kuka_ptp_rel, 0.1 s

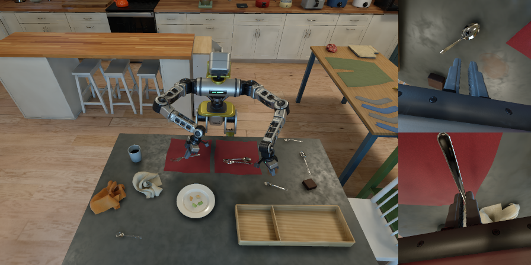R joints 98 28 -113 99 -102 89 -39, 468 -181 89, 16 -39 -91, 93 37 0, 7. L joints 98 35 -116 67 85 -80 -36, 571 337 100, 7 35 -94, -92 -33 -19, 14. Torso joints 352. Base. Camera 1450 -19 1210, -73 -6 -68, -7 100 -1

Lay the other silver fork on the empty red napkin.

R: PTP_REL {A1 -0.67, A2 -0.64, A3 0.15, A4 -0.43, A5 0.64, A6 0.62, A7 2.82}
R: GRIP(3.8)
L: PTP_REL {A1 -0.65, A2 -0.49, A3 -0.06, A4 -1.56, A5 -0.41, A6 0.47, A7 -5.04}
